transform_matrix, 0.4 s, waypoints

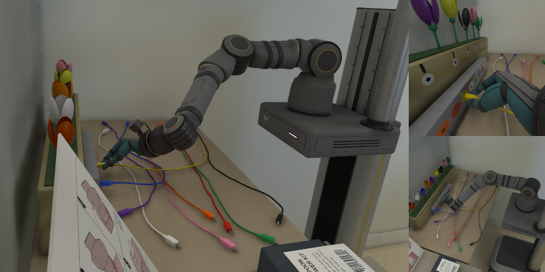R 669 73 36, 76 2 -65, 2 -100 0, 1, tips 12 31 104, 13 51 106, 6 38 53. Base. Camera 740 907 413, -34 -88 -33, -94 33 10
matrix: 0.651 0.022 0.759 0.669 0.013 -1.000 0.018 0.073 0.759 -0.001 -0.651 0.036; gripper: 0.001; thumb: 0.012 0.031 0.104; index: 0.013 0.051 0.106; middle: 0.006 0.038 0.053
base: 0.000 0.000 0.000

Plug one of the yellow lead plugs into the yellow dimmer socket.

matrix: 0.645 0.085 0.759 0.658 0.054 -0.996 0.066 0.076 0.762 -0.002 -0.648 0.055; gripper: 0.007; thumb: 0.013 0.025 0.104; index: 0.013 0.055 0.105; middle: 0.006 0.038 0.054
